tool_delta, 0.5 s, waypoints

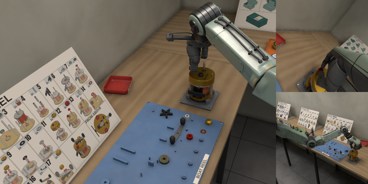R 159 516 819, 0 100 0, 14 0 99, 4, tips 22 38 129, 25 70 131, 8 53 78, -13 51 70. Base. Camera 635, -5 60 80, 100 8 0

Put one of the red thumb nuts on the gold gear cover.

R500500505500500500496t501505498i501496498m500500500r500499500 B500500500
